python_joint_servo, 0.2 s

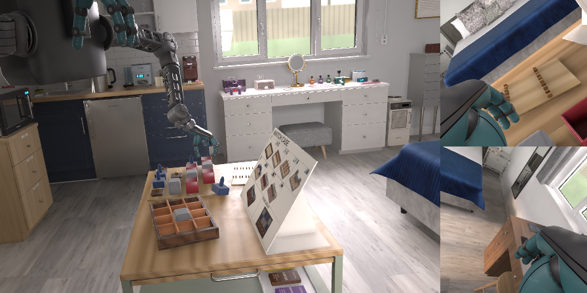R joints 77 67 -49 89 -108 83 -163, 598 -447 606, 0 0 -100, 100 0 0, 96, tips 15 -12 123, 21 106 124, 4 106 125, -13 107 122. L joints 0 85 -68 113 -20 -46 128, 287 463 105, 5 0 -100, -89 -45 -4, 57, tips 15 -11 124, 24 -83 126, 6 -83 125, -10 -40 66. Torso joints 569. Base. Camera 1032 -936 590, -42 87 -28, 91 41 -7
right.servo_j([1.337, 1.164, -0.855, 1.561, -1.878, 1.452, -2.846])
right.gripper.move(0.096)
right.move_thumb(0.015, -0.012, 0.123)
right.move_index(0.021, 0.106, 0.124)
right.move_middle(0.004, 0.106, 0.125)
right.move_ring(-0.013, 0.107, 0.122)
left.servo_j([0.004, 1.476, -1.188, 1.981, -0.354, -0.806, 2.240])
left.gripper.move(0.057)
left.move_thumb(0.015, -0.011, 0.124)
left.move_index(0.024, -0.083, 0.126)
left.move_middle(0.006, -0.083, 0.125)
left.move_ring(-0.010, -0.040, 0.066)
torso.move(0.569)
base.move(0.000, 0.000, 0.000)

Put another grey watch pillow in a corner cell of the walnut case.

right.servo_j([1.336, 1.163, -0.855, 1.562, -1.879, 1.452, -2.845])
left.servo_j([-0.001, 1.453, -1.189, 1.952, -0.356, -0.822, 2.260])
left.move_index(0.024, -0.082, 0.125)
